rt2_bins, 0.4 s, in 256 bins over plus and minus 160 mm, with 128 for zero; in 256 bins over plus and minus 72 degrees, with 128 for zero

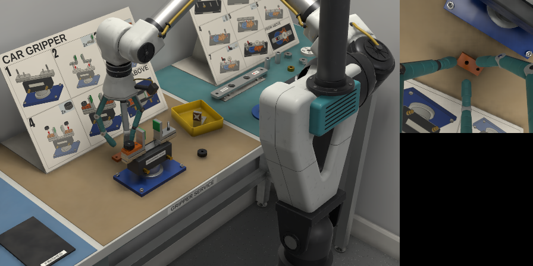R 511 87 37, 0 0 -100, -1 100 0, 32, tips 0 -22 200, 19 11 199, -20 11 199. Camera -554 968 976, 56 -62 -55, -73 -69 2

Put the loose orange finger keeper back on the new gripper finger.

0 127 129 112 128 128 125 201 128 127 128 129 128 129 127 128 128
